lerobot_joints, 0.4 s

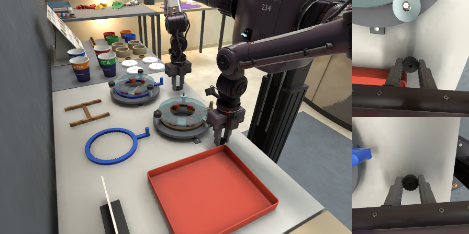R joints 109 60 -127 135 -69 -8 -109, 314 -225 30, 0 0 -100, -100 0 0, 27. L joints 109 43 -126 130 -63 -3 82, 342 166 30, 0 0 -100, -100 -1 0, 27. Torso joints 717. Base. Camera 719 587 519, -35 -73 -59, -90 43 1
{"right_j1.pos": 108.9, "right_j2.pos": 60.1, "right_j3.pos": -127.3, "right_j4.pos": 135.5, "right_j5.pos": -68.6, "right_j6.pos": -7.8, "right_j7.pos": -109.4, "right_grip.pos": 24, "left_j1.pos": 109.2, "left_j2.pos": 42.7, "left_j3.pos": -126.3, "left_j4.pos": 129.6, "left_j5.pos": -63.4, "left_j6.pos": -3.4, "left_j7.pos": 81.9, "left_grip.pos": 24, "t1.pos": 717.3, "forward.pos": 0.0, "left.pos": 0.0, "turn_left.pos": 0.0}

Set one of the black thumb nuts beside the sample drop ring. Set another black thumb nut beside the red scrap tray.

{"right_j1.pos": 107.0, "right_j2.pos": 59.5, "right_j3.pos": -127.8, "right_j4.pos": 134.4, "right_j5.pos": -67.2, "right_j6.pos": -9.4, "right_j7.pos": -110.1, "right_grip.pos": 8, "left_j1.pos": 107.5, "left_j2.pos": 42.1, "left_j3.pos": -126.8, "left_j4.pos": 128.4, "left_j5.pos": -62.5, "left_j6.pos": -4.8, "left_j7.pos": 80.9, "left_grip.pos": 8, "t1.pos": 717.2, "forward.pos": -0.1, "left.pos": -0.1, "turn_left.pos": 0.0}
